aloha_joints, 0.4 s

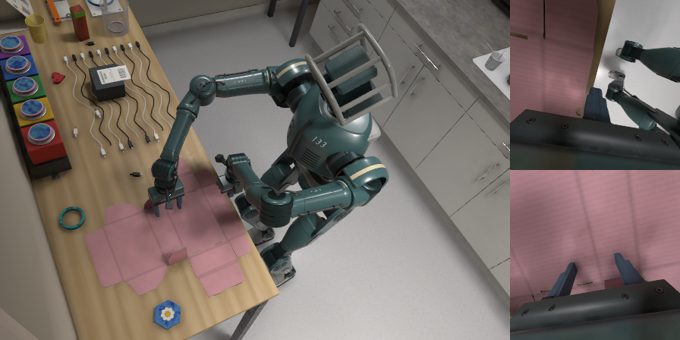R joints 86 16 -105 64 -78 67 -46, 556 -59 16, -1 17 -98, 100 2 0, 70. L joints 101 0 -121 105 -86 58 12, 325 -39 12, -1 0 -100, -100 -3 1, 0. Torso joints 414. Base. Camera 801 602 1415, -36 -42 -83, -89 43 17
[1.761, 0.008, -2.108, 1.836, -1.496, 1.006, 0.213, 0.00, 1.502, 0.280, -1.840, 1.120, -1.369, 1.163, -0.802, 0.63, 0.414, 0.000, 0.000, 0.000]

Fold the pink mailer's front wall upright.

[1.756, 0.024, -2.104, 1.805, -1.476, 1.016, 0.161, 0.01, 1.484, 0.269, -1.841, 1.093, -1.361, 1.166, -0.821, 0.64, 0.413, 0.000, 0.000, 0.000]
